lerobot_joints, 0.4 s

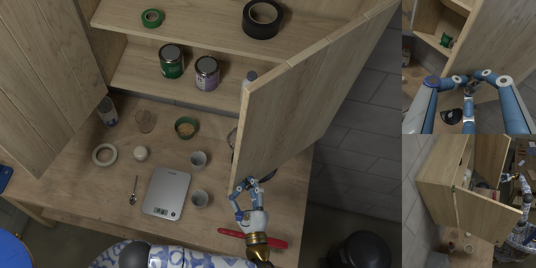R joints 44 9 -24 98 91 100 -16, 442 -234 538, 85 52 0, 52 -85 0, 14, tips 0 -10 139, 18 9 146, -14 7 145. Torso joints 582. Camera 33 -299 1616, 41 21 -89, 44 -90 -1
{"j1.pos": 43.6, "j2.pos": 8.6, "j3.pos": -24.3, "j4.pos": 97.9, "j5.pos": 91.1, "j6.pos": 100.0, "j7.pos": -15.7, "grip.pos": 10, "thumb_x.pos": 0.0, "thumb_y.pos": -10.1, "thumb_z.pos": 138.6, "index_x.pos": 17.7, "index_y.pos": 8.8, "index_z.pos": 146.0, "middle_x.pos": -13.8, "middle_y.pos": 7.0, "middle_z.pos": 145.0, "t1.pos": 582.0}

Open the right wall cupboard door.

{"j1.pos": 43.8, "j2.pos": 8.4, "j3.pos": -24.6, "j4.pos": 98.1, "j5.pos": 91.3, "j6.pos": 99.5, "j7.pos": -15.6, "grip.pos": 31, "thumb_x.pos": 0.0, "thumb_y.pos": -31.8, "thumb_z.pos": 145.5, "index_x.pos": 28.4, "index_y.pos": 16.3, "index_z.pos": 146.0, "middle_x.pos": -28.5, "middle_y.pos": 16.7, "middle_z.pos": 145.7, "t1.pos": 582.3}
